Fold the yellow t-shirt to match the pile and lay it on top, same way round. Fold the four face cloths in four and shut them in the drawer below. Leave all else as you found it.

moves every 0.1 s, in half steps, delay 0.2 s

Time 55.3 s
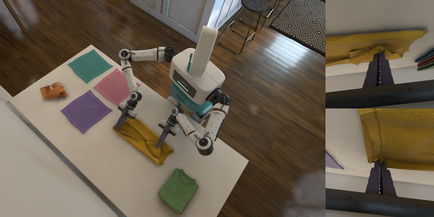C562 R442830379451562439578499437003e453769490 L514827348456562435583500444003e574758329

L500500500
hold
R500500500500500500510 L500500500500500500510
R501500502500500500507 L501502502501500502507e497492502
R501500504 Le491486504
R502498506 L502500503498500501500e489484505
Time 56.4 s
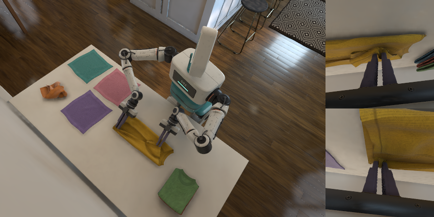C562 R444829382451562439578499437010e453769492 L516827350456561435583500444010e571755330

R514498517502500499500 L514498517e483488511
R514500517 L514498517502500499500e485486510
R513498515502500499500 L511496517e485486510
R513500515 L511498517502500499500e485488510
R510494515502500499500 L508494516e485484510
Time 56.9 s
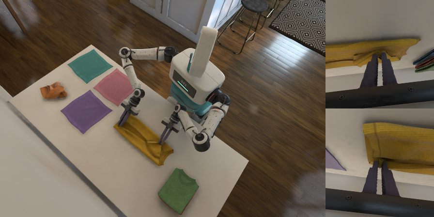C562 R448829387451563440578500437010e453768495 L519826355456563436583501444010e567751333

R508490512504500495515 L506488515504500495515e493476507
R504482507514500488500 L497482517512502489500
R501474504522500483500 L488476515518502488500
R498468501525500480500e495444475 L483468514520504487500
R498466501525500480500 L478464515520506484500
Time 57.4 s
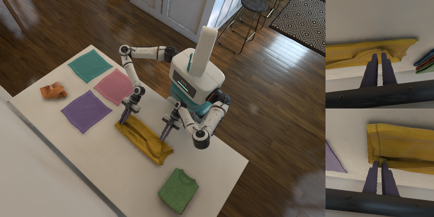C562 R449824390458575448578500437025e453763495 L519821360461572443582500443025e568745333

R498464501525500480500 L478464515520504484500
R499466498525500480500 L478466515522504485500
R499466498525500480500 L478464515522504485500
R500466500524500479500 L479464512520504487500
R498464501524500479500 L478466515520506487500
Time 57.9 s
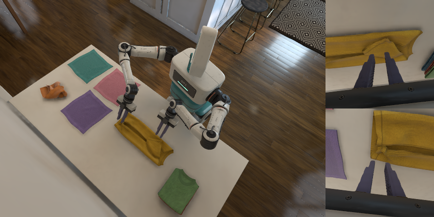C562 R449815389472590466578501438025e453751486 L514812363470586459580499440025e576737331

R498468501522500483500 L482470512518504488500
R502482499513500491500 L490482507510502493500
R500496500
hold
hold
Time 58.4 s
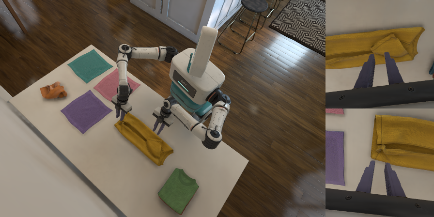C562 R449809389484597480578500438025e454746478 L510806366476593471578500437025e577735331

hold
L500500500
B500500498
B500500494
B500500490
B500500487
B500500487
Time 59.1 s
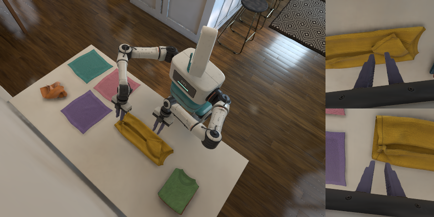C562 R448809391483597480577500437025e455747480 L509806367476592471577500437025e575735331

B500500490
B500500494
hold
hold
hold
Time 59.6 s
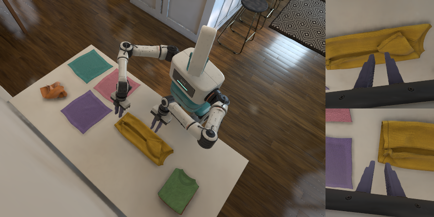C562 R445809396483597481575500434025e456747484 L506806370475592471575500434025e571735331

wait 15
B497500495
B488500481
B478501465
R501496504 L501498504 B473501458
R501498504 B477501464
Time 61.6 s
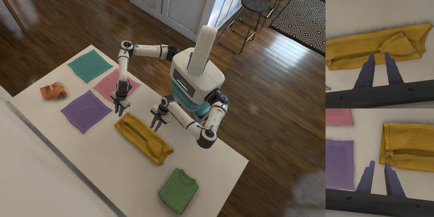C562 R446809406482597482571500430025e462747494 L505806376473593473571500430025e568735335

B488500481
R498502494 L499502496
hold
hold
R501500502
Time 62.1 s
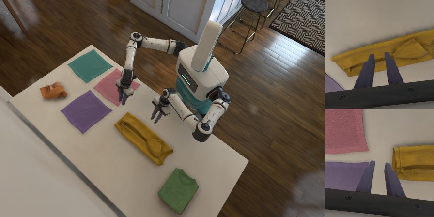C562 R449809419480597483566500425025e470747505 L505806385472592475566500425025e565735339

hold
L500500500
hold
hold
R500510486499496498521
R501520470501494497500
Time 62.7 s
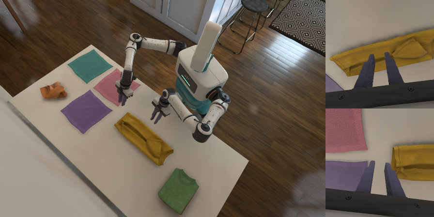C562 R449809418481597483567500425025e470747505 L505806385471592475566500425025e566735339

R502524464499494496500
R504522466499492496500
R502522467499492496500
R502522467498494497500
R502522467499494498500
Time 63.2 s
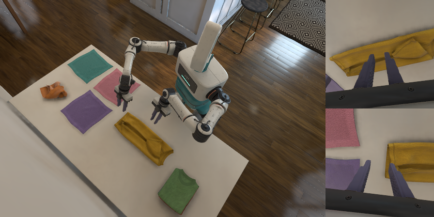C562 R449815410486597482571497430046e470750497 L505806385471592475566500425025e565735339

R501522466499492498500
R501524466499492496500
R502522467499492496500
R501520470498492497500
R502522474499494498500
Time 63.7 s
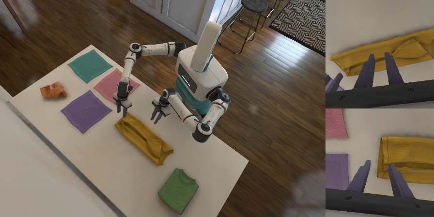C562 R449821401490598480576494435046e471754488 L505806385471592475566500425025e565735339

R502520482
R502520489
R499520496500500500500
R499520498
R500520500
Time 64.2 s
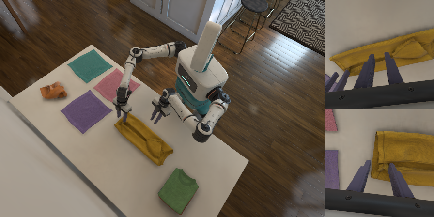C562 R450827396492598480578493437046e472757483 L505806385471592475566500425025e565735339

R500518500
R498512501
hold
hold
hold
